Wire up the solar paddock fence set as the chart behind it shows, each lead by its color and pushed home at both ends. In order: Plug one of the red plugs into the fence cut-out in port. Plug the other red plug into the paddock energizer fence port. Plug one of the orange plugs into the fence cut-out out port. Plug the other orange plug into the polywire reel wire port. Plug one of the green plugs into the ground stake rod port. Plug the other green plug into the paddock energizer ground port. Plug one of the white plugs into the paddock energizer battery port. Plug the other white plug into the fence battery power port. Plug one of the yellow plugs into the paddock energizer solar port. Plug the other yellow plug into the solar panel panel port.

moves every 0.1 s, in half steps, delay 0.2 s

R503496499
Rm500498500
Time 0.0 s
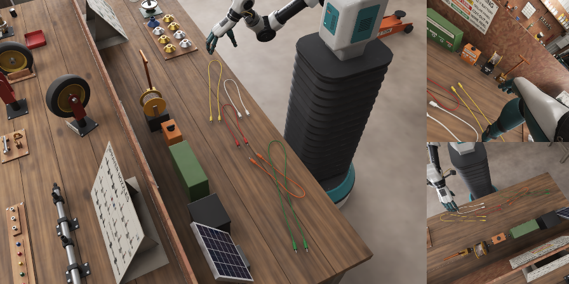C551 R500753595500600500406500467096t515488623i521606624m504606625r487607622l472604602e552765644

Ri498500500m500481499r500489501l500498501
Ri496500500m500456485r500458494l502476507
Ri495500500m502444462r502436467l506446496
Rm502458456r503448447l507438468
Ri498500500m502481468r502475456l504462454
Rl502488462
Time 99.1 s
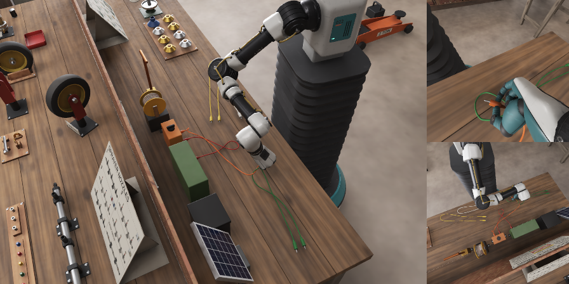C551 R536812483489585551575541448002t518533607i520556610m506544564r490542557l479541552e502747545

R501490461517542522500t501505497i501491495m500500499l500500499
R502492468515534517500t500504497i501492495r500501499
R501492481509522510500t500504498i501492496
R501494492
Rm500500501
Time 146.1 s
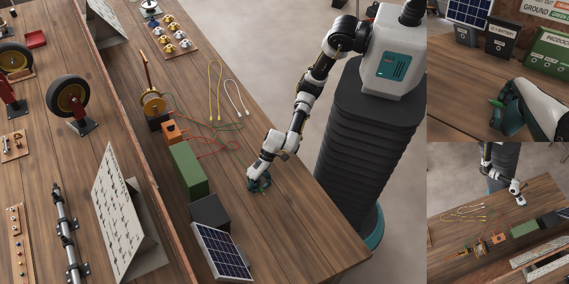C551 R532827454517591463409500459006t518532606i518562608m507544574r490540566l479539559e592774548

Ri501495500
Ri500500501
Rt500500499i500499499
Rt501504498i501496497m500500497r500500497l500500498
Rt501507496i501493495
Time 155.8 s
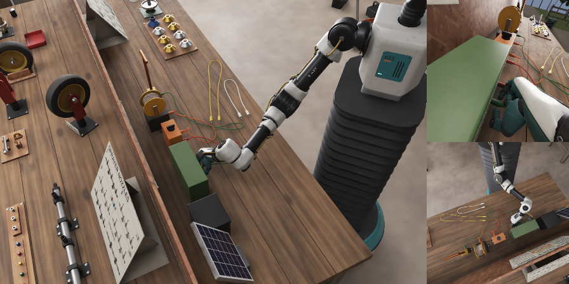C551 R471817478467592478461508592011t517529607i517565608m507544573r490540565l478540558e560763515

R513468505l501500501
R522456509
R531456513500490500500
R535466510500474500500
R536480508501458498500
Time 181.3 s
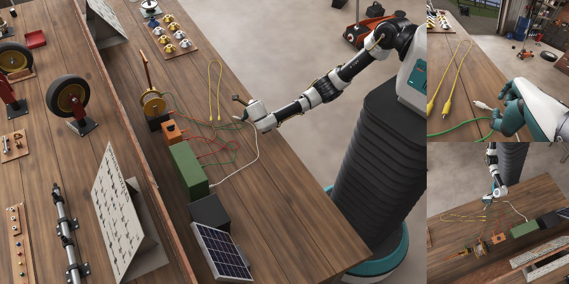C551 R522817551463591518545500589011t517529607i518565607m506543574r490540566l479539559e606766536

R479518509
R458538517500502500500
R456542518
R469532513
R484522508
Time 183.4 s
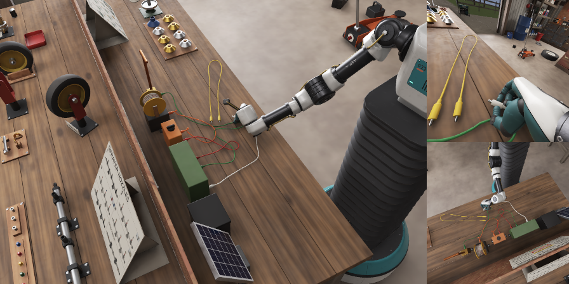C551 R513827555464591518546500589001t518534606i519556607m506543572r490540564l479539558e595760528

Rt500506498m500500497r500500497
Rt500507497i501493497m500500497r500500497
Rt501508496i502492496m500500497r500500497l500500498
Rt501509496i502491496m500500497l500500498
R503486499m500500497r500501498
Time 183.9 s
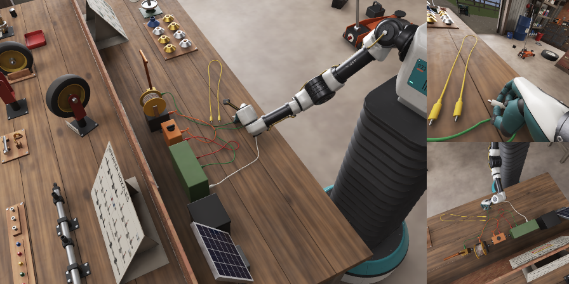C551 R513827555464591518546500589001t518534606i519556608m506543568r491540560l479540554e595760528

R503462499r499501498l500501499
R505442489498494499500t501508497i500492496m500501498l500501499
R510438465496486498500t500505498i499495497r499501499
R521446435493478497500t501506497i500494496l500501499
R527454409488470497500t501507496i501493496m500501499r500502499
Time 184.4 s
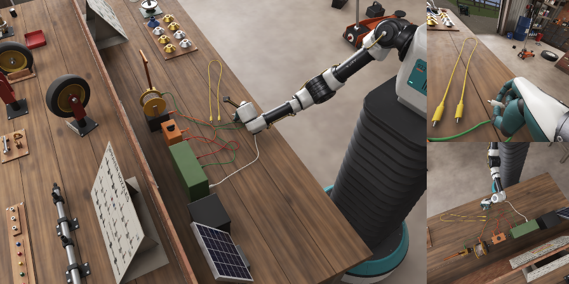C551 R513820554464592517543501590001t518534606i519556608m506544564r490541557l479541552e599762532

R527462405488468497500t501508496i502492496
R522474420491472496500t501509496
R515484448493482497500i502491495
R508492475496490498500t501507497i501493496
Rt501504498i500496498
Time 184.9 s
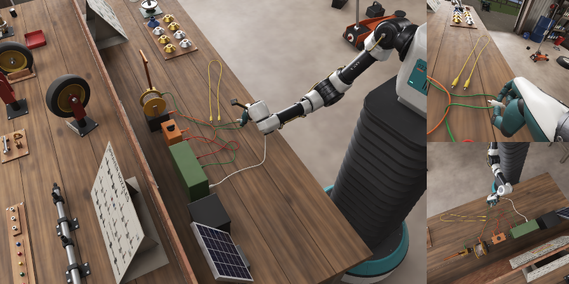C551 R518811534464593501522508597002t517534606i520556608m506545562r490543556l478542551e608768531

Rm500500501
Rl500500501
Rr500500501 B500500501
B502501508
R501496498 B506503520
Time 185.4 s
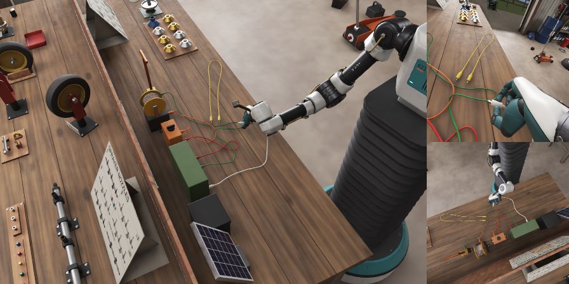C551 R519811532464593499519509598002t518534606i519557608m506545563r490543556l478542551e608768531

B511506536
B515509550
B518511561
B520512569
B521513574
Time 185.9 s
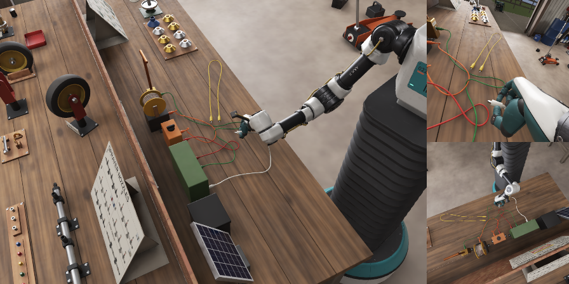C551 R513811509465593494508509599002t518534606i519557608m506545563r490543557l478542552e600768515

B522514577
B521513574
B519512568
B517511559
B514509548
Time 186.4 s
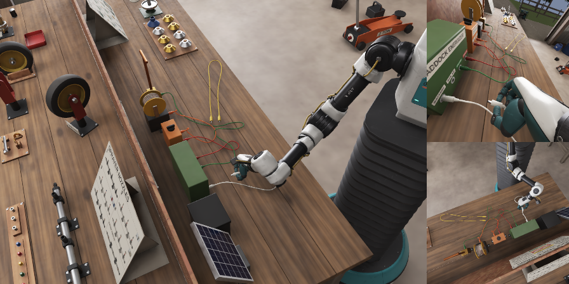C551 R508811453467593486482508598002t518534606i519557608m506545563r490543557l478542552e592768483

B510506535
B505503519
hold
hold
hold
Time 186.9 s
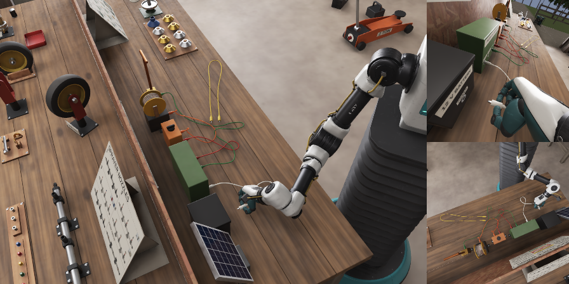C551 R512811426469593482469508595002t518534606i519557608m506545563r490543557l478542552e591768469

hold
hold
hold
hold
hold
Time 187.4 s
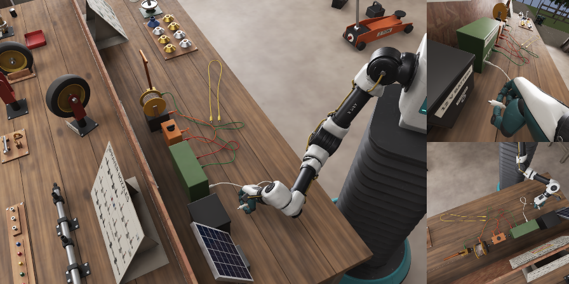C551 R512811427469593482469509595002t518534606i519557608m506545563r490543557l478542552e591768469

hold
R493520495
R486540488
R488536488
R496512494t501505498i501494497
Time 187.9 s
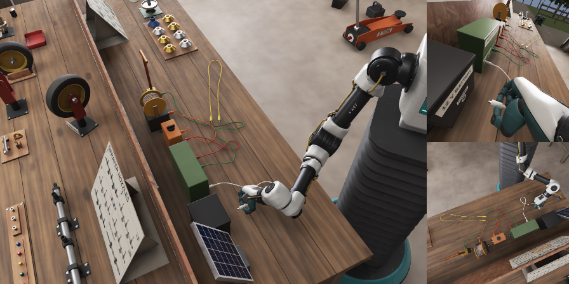C551 R511814426469593482469509595002t518534606i519557608m506545563r490543557l478542552e590767467

Rt501506497i501493496r500500499
Rt500504498i500495497
hold
Rt501504498m500499501
hold
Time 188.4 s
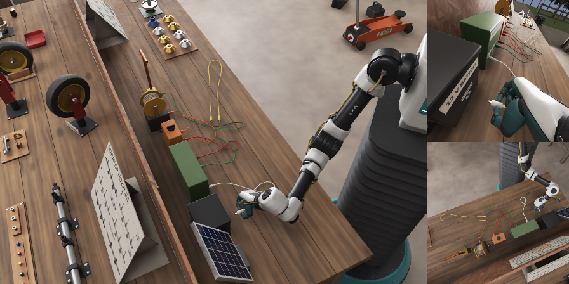C551 R510817425469593482469509595002t517534606i519556608m506545563r490542557l478542552e590767466

hold
R492498494499498502500
R478498491498496506500
R470496488497494507500
R470496488497494507500
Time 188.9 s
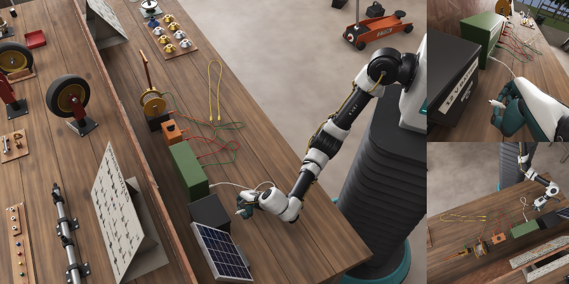C551 R508817424469593481468509594002t518534606i518557608m506544564r490542557l478542552e590766465

R471496486
R473496487
R479494489
R483494493
R487496495
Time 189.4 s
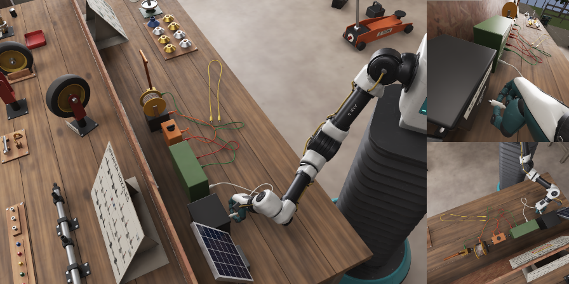C551 R501817421466592479465509593002t518534606i518557608m506544564r490542557l478542552e586763460

R491496496499500502500
R496496498
Rt500505498r500500501
Rt500506498i501494497m500500499r500501500
Rt501507497i502493496l500500499
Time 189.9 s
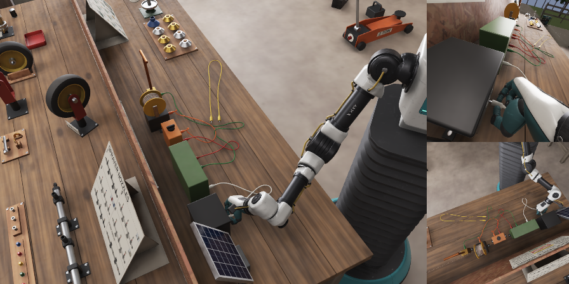C551 R498817420466591478465509593002t517534606i518557608m506544564r490542557l478542552e585762458

Ri501492496m500501499
Rt502508496i502491495r500500499
Rt502509496
Rt502512494i502489494
Rt503518490i503483489l501500501
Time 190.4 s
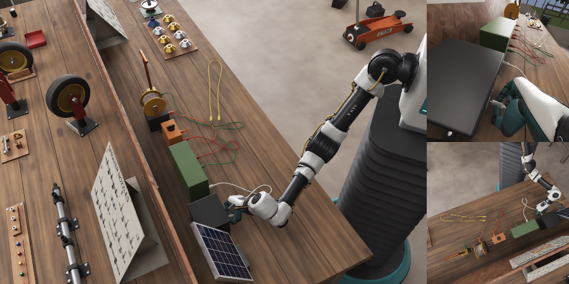C551 R498817420466591478465509593002t517534606i519556608m506545563r490543556l478542551e585762458

R501496498t503520488i504481487l501500500
R499496497t503519489i504483488
R497494497t503520488i504481487
R496494494
R493494491
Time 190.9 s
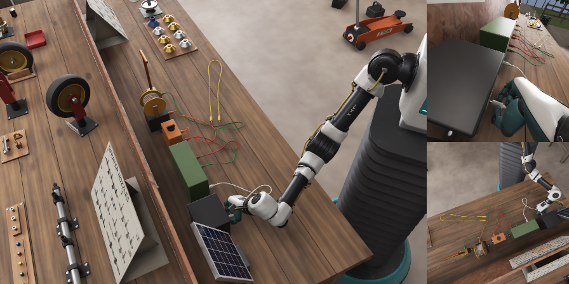C551 R498817420466591479465509593001t517535606i519556608m506545563r490543556l478542551e585761458

R492492488
R488492486
R486492486
R485492483
R485492483
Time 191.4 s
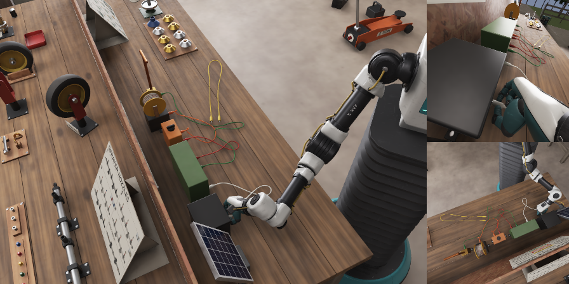C551 R497817419466592479466509593000t516536606i519556608m506545563r490543556l478542551e584760455

hold
hold
hold
R495494491
R500494496
R503494499
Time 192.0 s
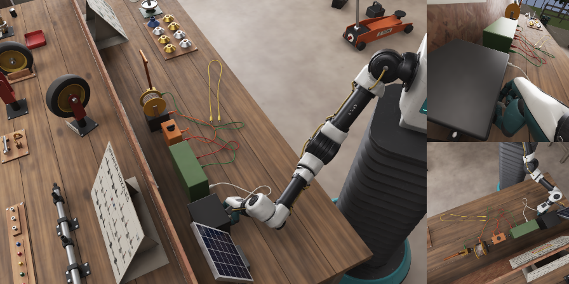C551 R496817419466592479466509594000t516536606i519557608m506545563r490543556l478542551e583759454

R506496502t504515492i503484490
R506496502t501505497i501494497
Rt499499500i500501500
R504496500t499497501i500503500
Rt499495501i499505500
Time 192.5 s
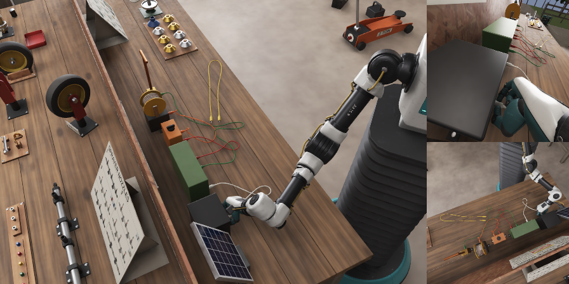C551 R496817419465591478465509593002t517535606i519557608m506545563r490543556l478542551e584760456

Rt500492501i499508499m500499505r500498503l500500503
Rt501496499i499508499m500500506r500498506l500499503
Rt501499499i499504499m500500506r500499504l501498506
Ri499500500m500500506r500499502l500499503
Rt501501500i500498500m500499505r500500502l500500503
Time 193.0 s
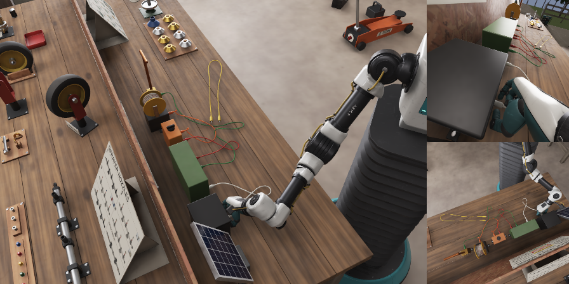C551 R496817419466591478465509593013t517528606i518567607m506545569r490541561l478540554e584760456

Rl500500502
Rr500500502
Rm500500501r500500502
Rr500500502l500500501
R504490502r500500502
R507480503
R514468508r500499501
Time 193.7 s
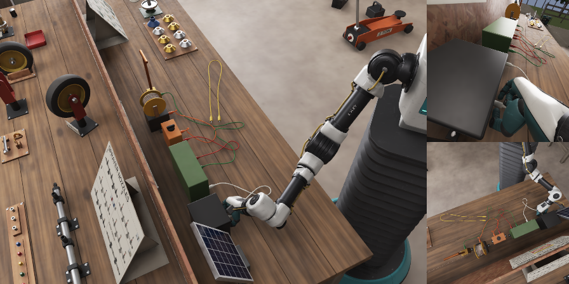C551 R496817419466591478465509593010t517529606i518565607m506544574r490541564l478540558e584760456

R523458512l501499501
R524460510r500500501
hold
R506490502
hold
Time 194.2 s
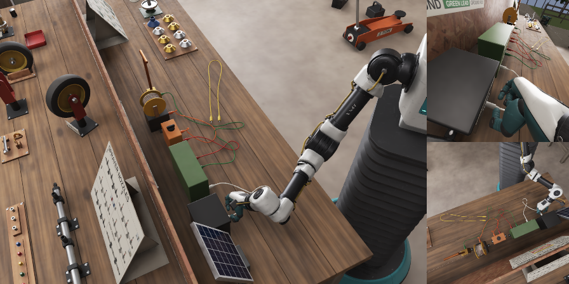C551 R500810421465591478465509593011t517529606i518565607m506544574r490540566l479539560e585763462

hold
R503496499
hold
hold
hold
R503496499
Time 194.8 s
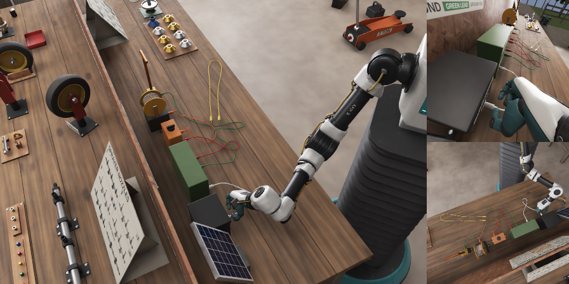C551 R500810421466591478465509593011t517529606i518565607m506544574r490540566l479539560e585763462

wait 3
B499499498
B495495494
B489490487
B483485479
B478480472
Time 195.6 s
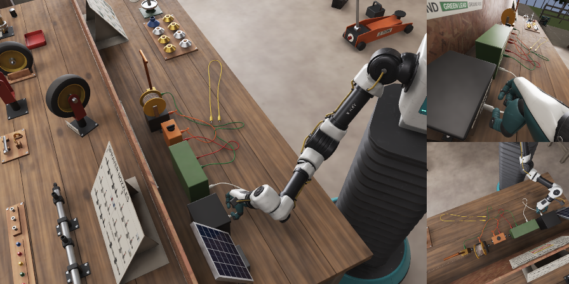C551 R499810425465591479467508594011t517529606i518565607m506544574r490540566l479539560e584763466

B474476467
B470473462
B467471459
B466470458
B465470457
